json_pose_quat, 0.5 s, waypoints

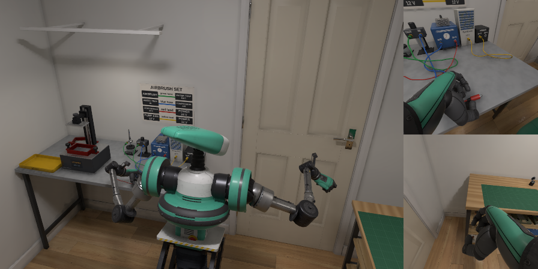R 519 -637 97, 49 -13 -86, -25 -97 0, 14, tips 17 27 106, 17 67 108, 7 44 74, -10 41 66, -22 40 59. L 370 456 20, -4 -55 -83, -100 7 0, 14, tips 17 -27 107, 17 -67 108, 6 -43 74, -10 -40 66, -22 -39 59. Base. Camera -1055 -327 1097, 87 24 -42, 26 -96 0
{"right": {"position": [0.519, -0.637, 0.097], "rotation": [0.033, 0.957, -0.123, 0.262], "gripper": 0.014, "thumb": [0.017, 0.027, 0.106], "index": [0.017, 0.067, 0.108], "middle": [0.007, 0.044, 0.074], "ring": [-0.010, 0.041, 0.066], "little": [-0.022, 0.040, 0.059]}, "left": {"position": [0.370, 0.456, 0.020], "rotation": [0.212, 0.655, -0.699, 0.195], "gripper": 0.014, "thumb": [0.017, -0.027, 0.107], "index": [0.017, -0.067, 0.108], "middle": [0.006, -0.043, 0.074], "ring": [-0.010, -0.040, 0.066], "little": [-0.022, -0.039, 0.059]}, "base": [0.000, 0.000, 0.000]}

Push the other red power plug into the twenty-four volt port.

{"right": {"position": [0.519, -0.638, 0.096], "rotation": [0.032, 0.957, -0.120, 0.261], "thumb": [0.017, 0.026, 0.108], "index": [0.017, 0.068, 0.108], "middle": [0.007, 0.044, 0.073]}, "left": {"position": [0.369, 0.448, 0.010], "rotation": [0.211, 0.659, -0.695, 0.195], "index": [0.017, -0.068, 0.108], "middle": [0.006, -0.043, 0.073], "little": [-0.021, -0.039, 0.059]}}
